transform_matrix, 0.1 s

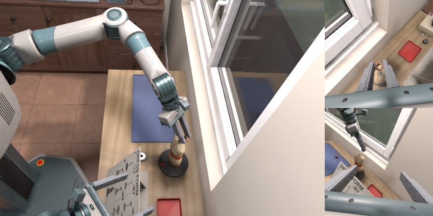R 629 -192 400, 71 56 -43, 67 -72 17, 128. L 789 87 285, 44 -28 -86, -54 -84 0, 26. Base. Camera 666 -423 1189, 2 58 -81, 99 9 8
right matrix: 0.213 0.667 0.714 0.629 0.408 -0.724 0.556 -0.192 0.888 0.173 -0.426 0.400; gripper: 0.128
left matrix: 0.721 -0.538 0.437 0.789 -0.460 -0.843 -0.279 0.087 0.518 0.001 -0.855 0.285; gripper: 0.026
base: 0.000 0.000 0.000

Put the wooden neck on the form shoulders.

right matrix: 0.212 0.667 0.714 0.629 0.408 -0.725 0.555 -0.191 0.888 0.174 -0.426 0.400
left matrix: 0.718 -0.546 0.432 0.775 -0.466 -0.838 -0.283 0.096 0.517 0.002 -0.856 0.278; gripper: 0.001
